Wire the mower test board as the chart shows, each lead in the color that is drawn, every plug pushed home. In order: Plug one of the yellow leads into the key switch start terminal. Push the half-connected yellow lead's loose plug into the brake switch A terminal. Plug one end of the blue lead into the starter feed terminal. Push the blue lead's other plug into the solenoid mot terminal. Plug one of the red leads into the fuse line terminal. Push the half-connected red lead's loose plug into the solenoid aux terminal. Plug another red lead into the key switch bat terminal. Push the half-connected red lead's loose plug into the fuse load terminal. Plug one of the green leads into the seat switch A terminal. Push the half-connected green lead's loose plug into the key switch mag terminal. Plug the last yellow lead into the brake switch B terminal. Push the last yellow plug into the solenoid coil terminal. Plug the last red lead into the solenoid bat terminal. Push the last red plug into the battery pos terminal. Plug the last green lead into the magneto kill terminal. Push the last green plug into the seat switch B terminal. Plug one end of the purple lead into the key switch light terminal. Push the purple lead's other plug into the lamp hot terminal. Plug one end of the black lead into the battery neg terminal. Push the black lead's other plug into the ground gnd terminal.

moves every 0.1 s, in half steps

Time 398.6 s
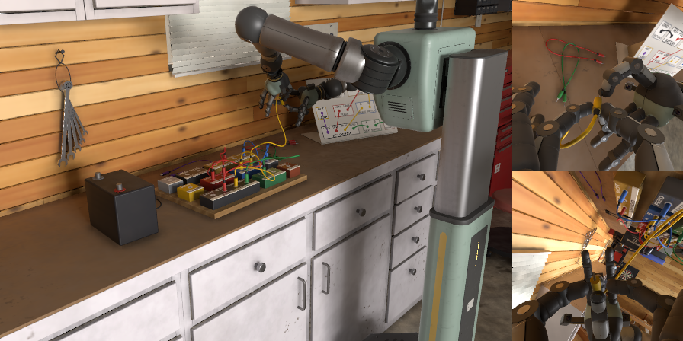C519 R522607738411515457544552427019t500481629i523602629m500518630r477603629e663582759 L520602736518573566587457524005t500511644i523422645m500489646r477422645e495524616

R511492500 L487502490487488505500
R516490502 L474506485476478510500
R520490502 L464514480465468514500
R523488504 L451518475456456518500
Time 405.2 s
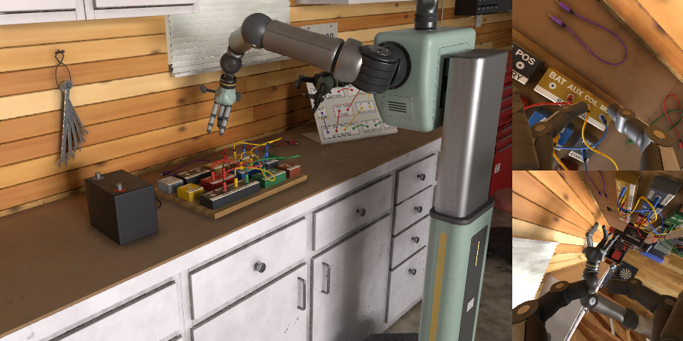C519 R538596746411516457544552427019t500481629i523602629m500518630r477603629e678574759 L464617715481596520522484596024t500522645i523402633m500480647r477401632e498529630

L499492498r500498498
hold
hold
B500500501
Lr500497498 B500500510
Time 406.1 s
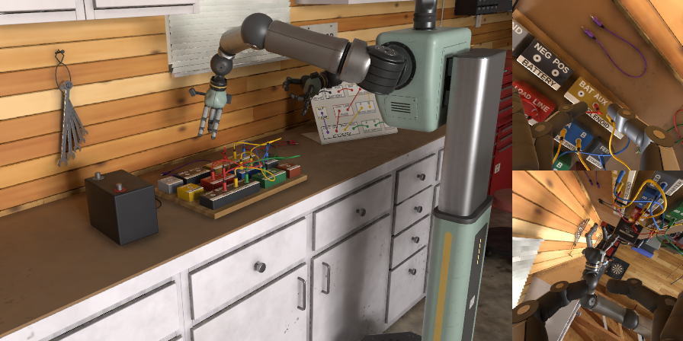C519 R523596735417515447553552433019t500481629i523602629m500518630r477603629e661574764 L453616695479596518510484598024t500522645i523402633m500480647r477399630e498529614

B501501555
L506496498501500502500 B500501546
B500500528
hold
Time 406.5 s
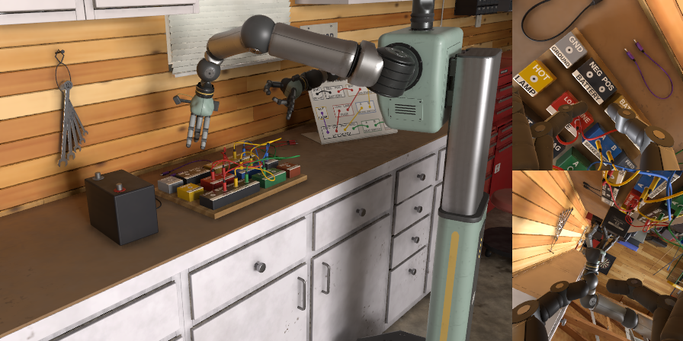C519 R508596719425516436562552441019t500481629i523602629m500518630r477603629e642574767 L444617670476596515496483599024t500522645i523402633m500480647r477398629e500529596

hold
L503500503
hold
hold
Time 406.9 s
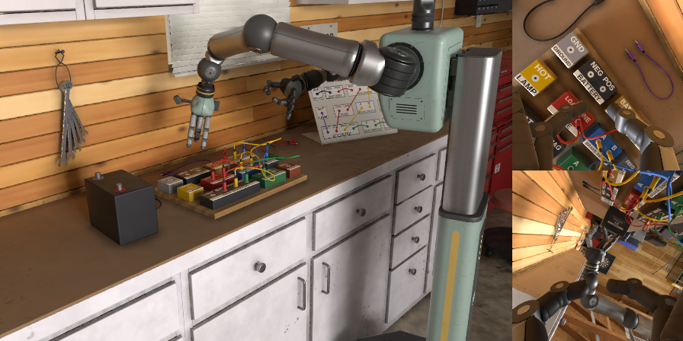C519 R509596720425515436562552441019t500481629i523602629m500518630r477603629e641574767 L445616670476596515496484599024t500522645i523402633m500480647r477398629e500529596

hold
hold
hold
R504502505495502493500
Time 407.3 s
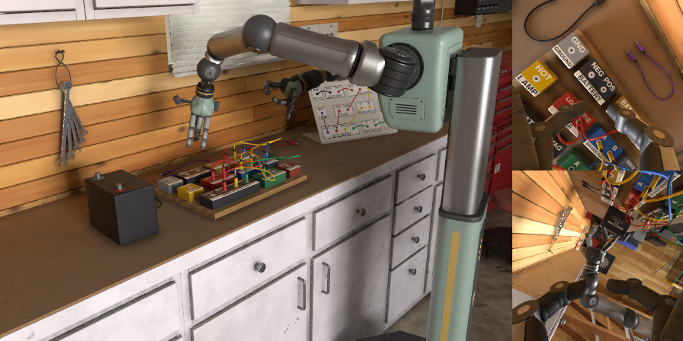C519 R508596719425516436562552441019t500481629i523602629m500518630r477603629e641574767 L445617670476596515496484599024t500522645i523402633m500480647r477398629e500529596

R508508514489504483500
R511514526481506469500
R515520537472510457500
R520528548464514448500
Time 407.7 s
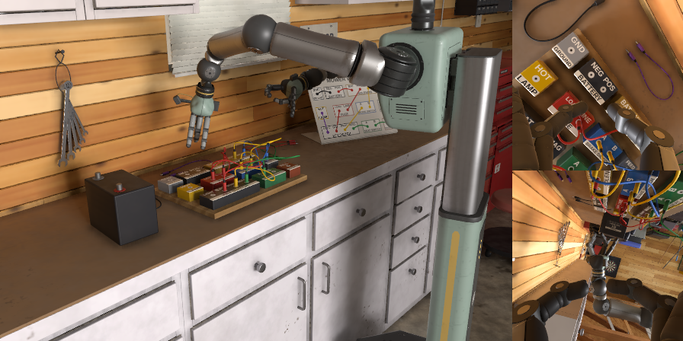C519 R510599725426523437567528431019t500481629i523602629m500518630r477603629e643573767 L445617670476596515496484599024t500522645i523402633m500480647r477398629e500529596

R520534554459516441500
R521534556458520439500
R521534556457524438500
R521534556458526439500
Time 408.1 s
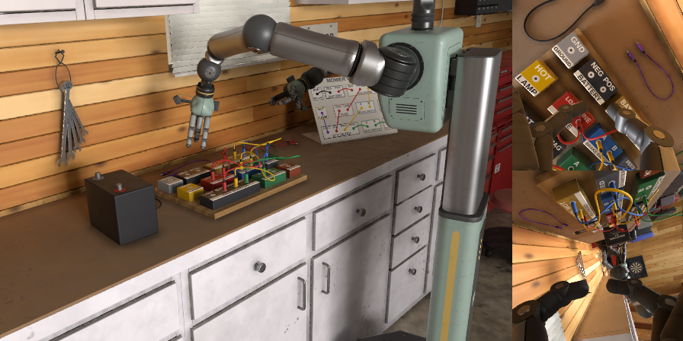C519 R515608738430536438556474421019t500481629i523602629m500518630r477603629e643571768 L445617670476596515496484599024t500522645i523402633m500480647r477398629e500529596

R521532556461528440500
R521534556460532439500
R522534554461534440500
R523534556463538442500
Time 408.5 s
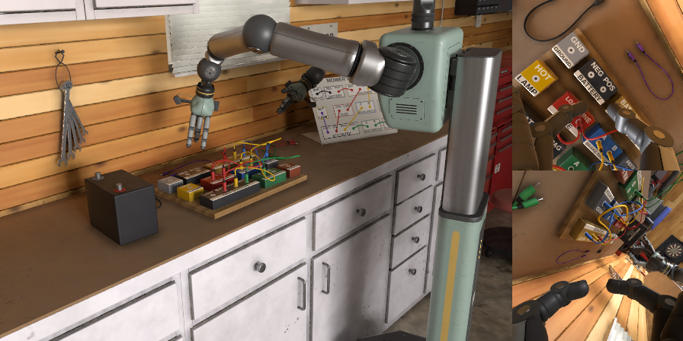C519 R519615750434547441522436426019t500481629i523602629m500518630r477603629e640571768 L445617670476596515496484599024t500522645i523402633m500480647r477398629e500529596

R521534556466540443500e470490501
R520534554467542445500e470488499
R521534556468546444500
R523536556470548443500
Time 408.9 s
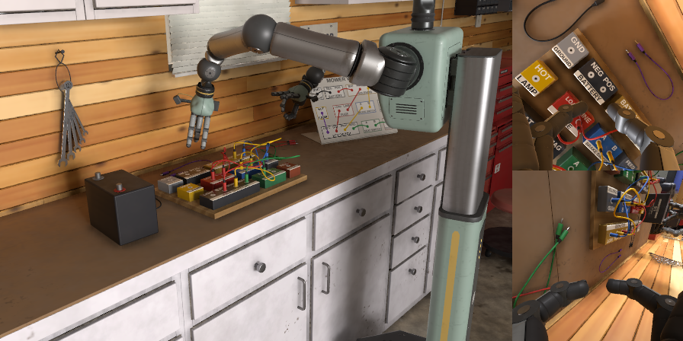C519 R524624765440560447463421451019t500481629i523602629m500518630r477603629e635569768 L445616670476596515496484599024t500522645i523402633m500480647r477398629e500529596

R520534554473550444500
R519532553478554446500
R520532550481554449500
R520532550484558450500
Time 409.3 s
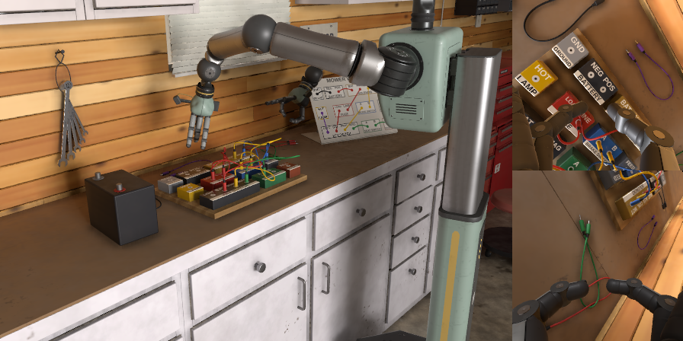C519 R528632776448573456425436484019t500481629i523602629m500518630r477603629e628568767 L445617670476596515496484599024t500522645i523402633m500480647r477398629e500529596

R520532550489562451500e455486495
R518530549494562453500e456480492
R518530549499564455500e452480494
R518532549504566457500e451486490
